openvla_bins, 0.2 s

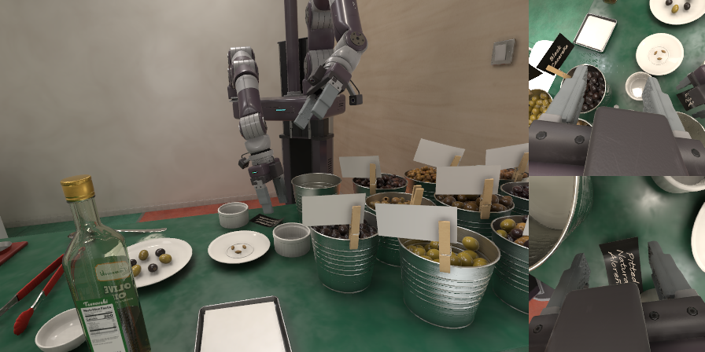R 32 79 816, 28 95 15, -56 29 -78, 71. L 100 -131 637, -49 82 -30, -36 12 92, 67. Camera 376, -7 -95 -29

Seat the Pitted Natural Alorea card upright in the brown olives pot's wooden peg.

128 128 128 128 128 128 193 130 121 141 116 171 113 183
